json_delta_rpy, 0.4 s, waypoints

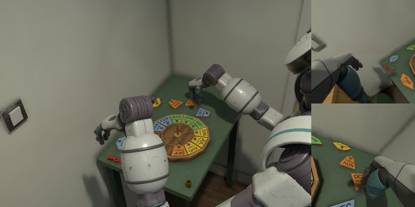R 683 -497 30, 1 0 -100, 89 -47 1, 0, tips 22 43 153, 25 71 155, 9 54 89. L 673 188 315, 0 0 -100, -100 0 0, 119, tips 21 14 152, 30 -130 154, 6 -130 154. Base. Camera 45 871 1205, 43 -66 -62, -86 -50 -8

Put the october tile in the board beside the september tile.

{"right": {"position": {"x": -2.0, "y": 18.3, "z": 49.0}, "rotation": {"roll": 0.2, "pitch": -0.2, "yaw": 6.8}, "thumb": {"thumb_x": 2.0, "thumb_y": 13.8, "thumb_z": -4.0}, "index": {"index_x": 2.2, "index_y": -12.9, "index_z": -4.3}, "middle": {"middle_x": 0.0, "middle_y": 0.3, "middle_z": -5.4}}, "left": {"position": {"x": 0.3, "y": -0.1, "z": 0.0}}, "base": {"forward": 0.0, "left": 0.1, "turn_left": 0.0}}
